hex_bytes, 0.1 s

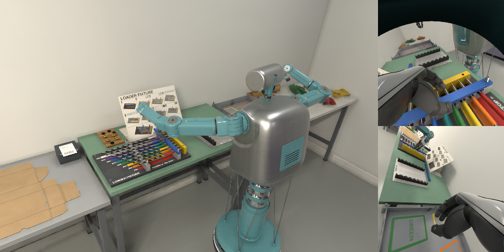R 609 743 1800, 0 100 0, -98 -1 18, 19, tips 15 30 125, 24 63 125, 7 64 126. L -91 887 1382, 25 88 -40, -82 -3 -57, 38, tips 15 -23 124, 24 -71 126, 6 -80 127. Base. Camera 970, 3 50 86, 100 -5 0

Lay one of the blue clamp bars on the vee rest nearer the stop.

800800800800800800CE180080080080080080080080080088E80780380C784804A488008008008008008008018207FD800800800
